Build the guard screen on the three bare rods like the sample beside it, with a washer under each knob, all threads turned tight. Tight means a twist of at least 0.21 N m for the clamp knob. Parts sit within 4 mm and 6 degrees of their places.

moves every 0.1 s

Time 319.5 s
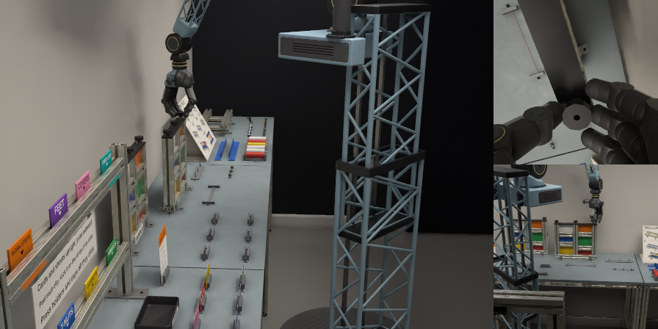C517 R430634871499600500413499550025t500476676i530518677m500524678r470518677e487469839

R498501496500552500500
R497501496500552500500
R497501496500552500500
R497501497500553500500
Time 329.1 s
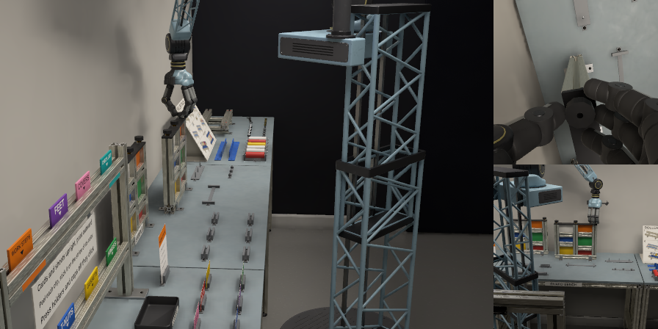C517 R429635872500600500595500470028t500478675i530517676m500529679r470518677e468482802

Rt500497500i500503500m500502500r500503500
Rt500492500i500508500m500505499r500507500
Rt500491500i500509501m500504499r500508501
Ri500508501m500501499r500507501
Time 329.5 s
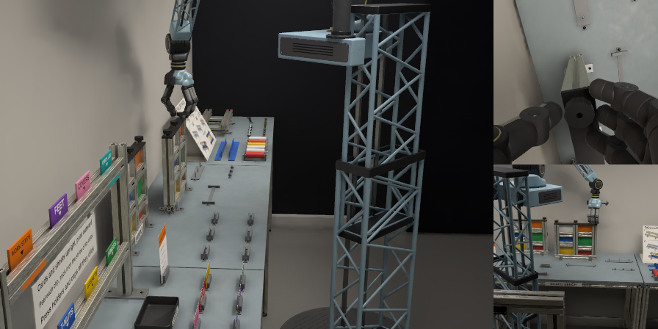C517 R429635872500600500596500471038t500472675i530524677m500533678r470525677e468482802

Ri500505501m500498499
R500500500500493500500t500499501i500503501m500497500r500503501
R501500500500476500500
R501500501500460500500m500498500e506491513
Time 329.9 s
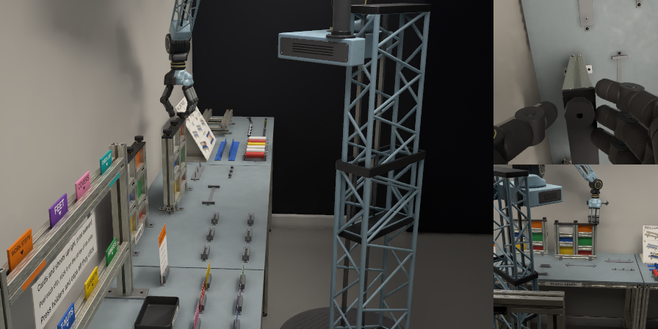C517 R429635872500600500599500486039t500468676i530529678m500531678r470529678e468480804

R502499501500453500500i500501500
R501499500500452500500
R501499500499451500500
R502500501499450500500
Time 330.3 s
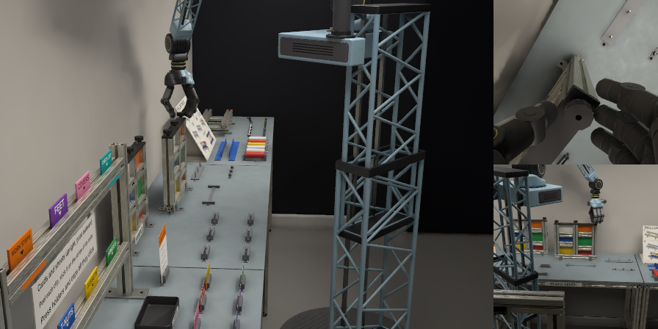C517 R430635872500600500584500554038t500468676i530529678m500530678r470529678e472476812

R501500501499450500500
R500499500500450501500
R500499499500450501500
R501500500500449500500
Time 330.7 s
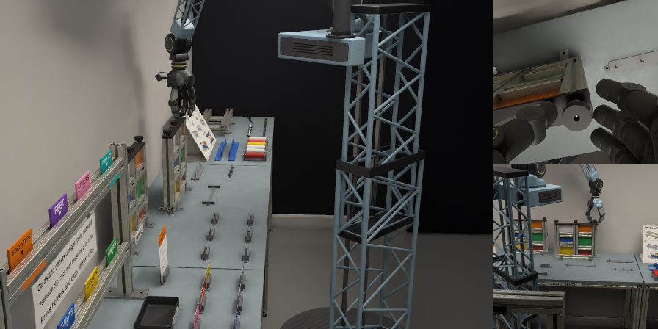C517 R430635872500600500525500597038t500468676i530530678m500530678r470529678e477472822

R500500501500449500500
R500499501499450500500
R500499500499450500500
R500500500499450500500
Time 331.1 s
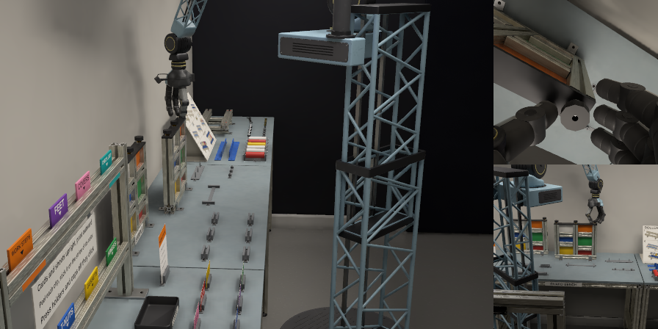C517 R430634872500600500451500587038t500468676i530530678m500530678r470529678e482470831

R500500500500450500500
R500500500500450500500
R501500500500450500500
R501500500499450500500
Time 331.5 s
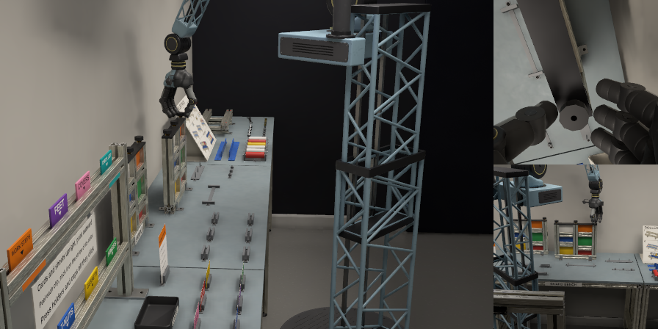C517 R430634871500600501405500530038t500468676i530530678m500530678r470529678e487470840

R500500500499450500500
R500500500500450500500
R501500500500450500500
R501500499499450500500
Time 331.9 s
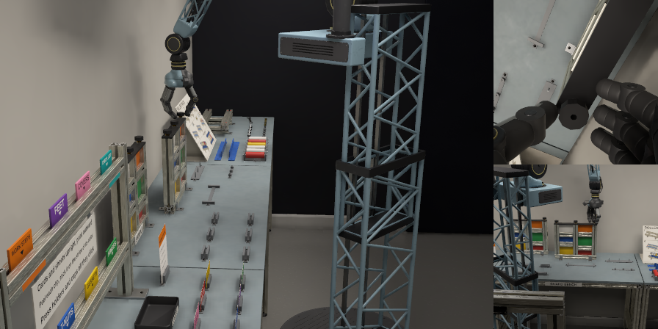C517 R430634871500600500410500457038t500468676i530530678m500530678r470529678e493471849

R501500500499450500500
R500499501500449500500
R500499500500449500500
R500500500500450500500
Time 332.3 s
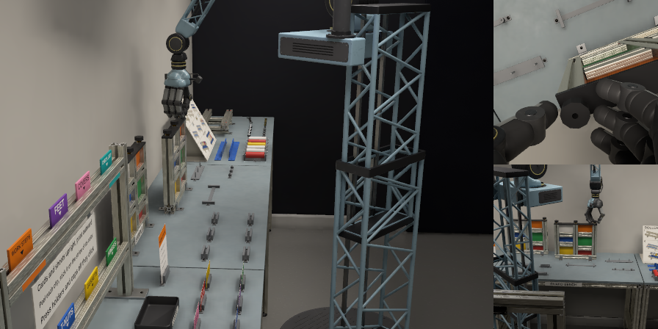C517 R430634871500600500464500407038t500468676i530530678m500530678r470529678e499473858

R501501500500450500500
R501500500499450500500
R500499500499451500500
R500500501500453500500t500502500i500499500m500499500r500498500
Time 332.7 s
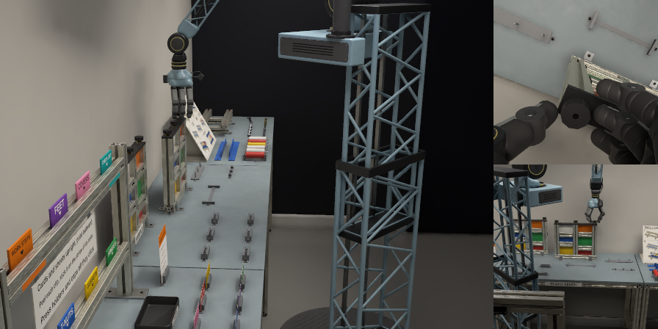C517 R430634871500600500537500407038t500468676i530530678m500530678r470529678e506478867

R499501501500463500500t500506500i500495500m500495500r500495500
R498500501500475500500t500509500i500492500m500492500r500491500
R499499501500488500500t500506500i500490500m500490500r500495500
R500500500500496500500t500506500i500495500m500501500r500494500
